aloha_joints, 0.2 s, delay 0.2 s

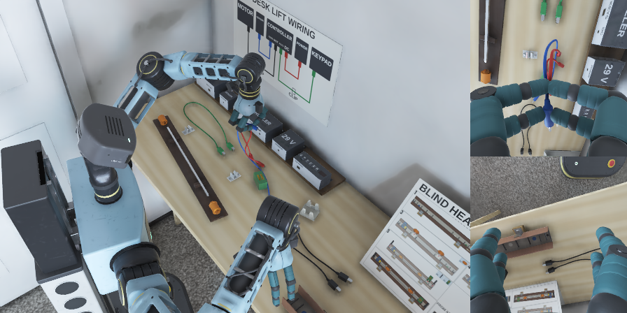R joints -10 115 42 111 126 -106 -52, 356 -316 199, 0 0 -100, -1 100 0, 112, tips 19 -66 131, 19 66 131, -19 66 131, -19 -66 131. L joints 129 30 -104 77 -62 104 68, 495 162 203, 2 5 -100, 93 37 3, 0, tips 19 6 107, 19 -5 109, -19 -11 108, -19 10 106. Torso joints 462. Base. Camera 87 -782 1142, 25 65 -72, 93 -36 0
[2.243, 0.520, -1.817, 1.349, -1.077, 1.821, 1.182, 0.00, 0.019, 0.006, 0.107, 0.019, -0.005, 0.109, -0.019, -0.011, 0.108, -0.019, 0.010, 0.106, -0.179, 2.008, 0.739, 1.944, 2.196, -1.856, -0.907, 1.00, 0.019, -0.066, 0.131, 0.019, 0.066, 0.131, -0.019, 0.066, 0.131, -0.019, -0.066, 0.131, 0.462, 0.000, 0.000, 0.000]

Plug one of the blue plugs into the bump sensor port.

[2.316, 0.660, -1.956, 1.404, -1.090, 1.830, 1.679, 0.00, 0.019, -0.004, 0.099, 0.019, 0.012, 0.092, -0.019, 0.005, 0.094, -0.019, -0.003, 0.095, -0.179, 2.011, 0.741, 1.941, 2.198, -1.858, -0.908, 1.00, 0.019, -0.066, 0.131, 0.019, 0.066, 0.131, -0.019, 0.066, 0.131, -0.019, -0.066, 0.131, 0.461, 0.000, 0.000, 0.000]
